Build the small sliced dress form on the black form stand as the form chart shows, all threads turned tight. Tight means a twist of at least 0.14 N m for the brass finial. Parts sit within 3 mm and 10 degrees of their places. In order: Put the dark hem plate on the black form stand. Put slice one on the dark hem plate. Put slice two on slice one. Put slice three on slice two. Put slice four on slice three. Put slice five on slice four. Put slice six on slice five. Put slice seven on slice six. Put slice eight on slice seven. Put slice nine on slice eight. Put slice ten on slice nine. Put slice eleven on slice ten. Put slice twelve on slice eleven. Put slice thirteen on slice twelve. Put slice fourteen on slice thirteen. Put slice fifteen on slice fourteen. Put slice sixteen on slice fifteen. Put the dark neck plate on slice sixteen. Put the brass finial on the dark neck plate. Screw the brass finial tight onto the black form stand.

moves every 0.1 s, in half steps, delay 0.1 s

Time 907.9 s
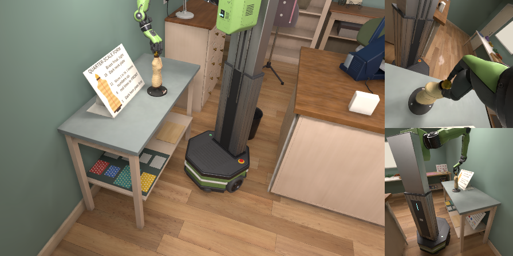C539 R458687655499600499582500443017t516524624i515568625m507545569r489542561e458575692

R502500501i499500500
Rt499500501i499501500m500500502r501499503
Rr501498505
Rt499498501i500502500m499500502
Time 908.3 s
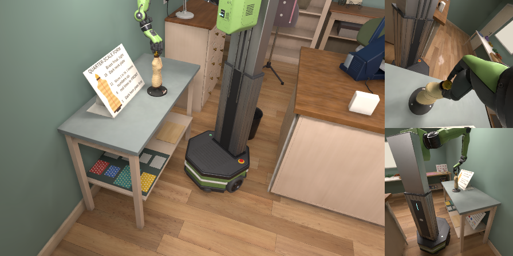C539 R458687655499600498582500443018t515524624i515569625m507545570r490542563e458575692

Rm499500502
Rt500499500
Rm500500502
R500500500
R500502500m500499501
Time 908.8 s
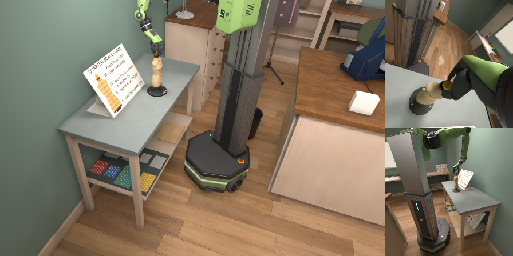C539 R459687655499600498582500443020t515523625i515571626m506544573r490540566e458575692

Rm500499501
hold
R502500501
hold
hold
R500500500
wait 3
R500502500
hold
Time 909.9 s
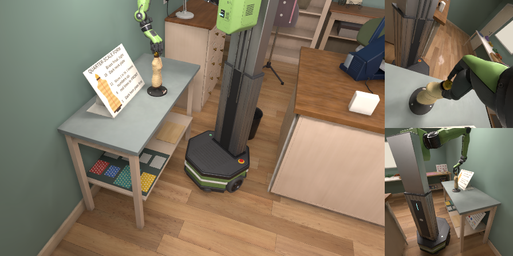C539 R459687655499600499582500443019t515523625i515571626m506543574r490540566e458575692

hold
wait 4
R503500499
hold
hold
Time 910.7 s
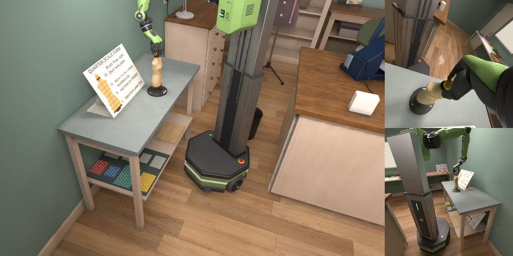C539 R459688655499600499582500443019t515523625i515571626m506543574r490540566e458575692

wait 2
R498498499
R499496497
hold
R501496498
hold
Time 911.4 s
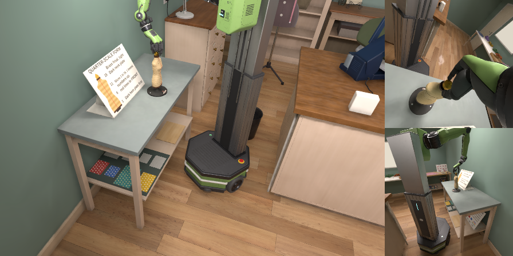C539 R459687655499600499582500443019t515523625i515571626m506543574r490540566e458575692

hold
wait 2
Rt500505500i500495500
Rt500506500i500494500
Ri500494500
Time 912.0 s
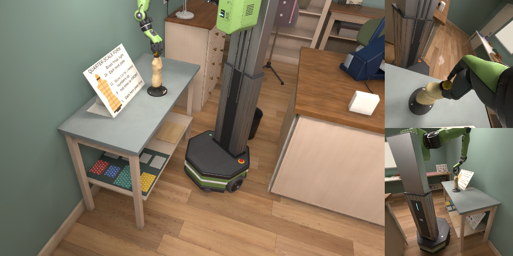C539 R459687655499600498582500443014t515526625i515568626m506543574r490540566e458575692

Rt500505500i500494500
Rt500501500i500498500
Rt501505498i501494498m500500499r500500499
Rt501510497i502489497m500500497r500500497
Rt501513496i502487496
Ri502487496m500500497r500500497
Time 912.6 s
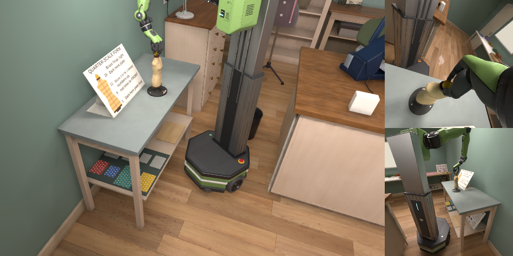C539 R459687655499600498582500443010t515529624i515564625m506543571r490540563e458575692

R500498500t501513497i502487496m500500497r500500497
Rm500500497
Rm500500497r500500497
hold
Rm500500497r500501497
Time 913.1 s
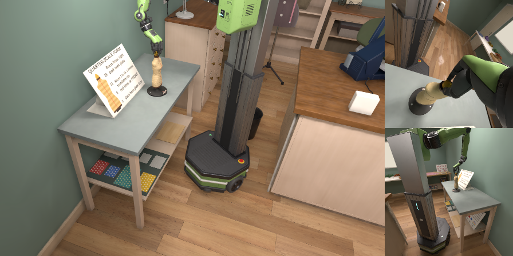C539 R459687655499600498582500443010t515529624i515564625m506544568r490540560e458575692

hold
Rm500500497r500501498
hold
Rm500501498r500501499
